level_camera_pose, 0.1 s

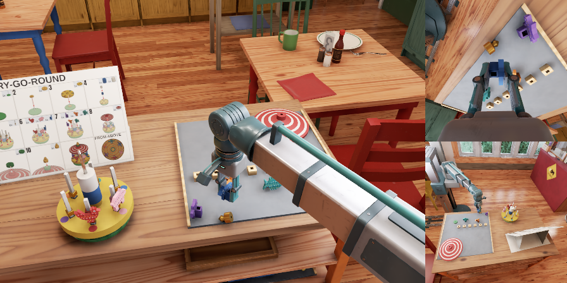R 33 705 660, 0 100 0, -79 0 61, 24. Base. Camera 1649, -1 63 78, 100 1 0
R508676415500600500421500561024 B500500500

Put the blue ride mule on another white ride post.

R491671417500600500451500587014
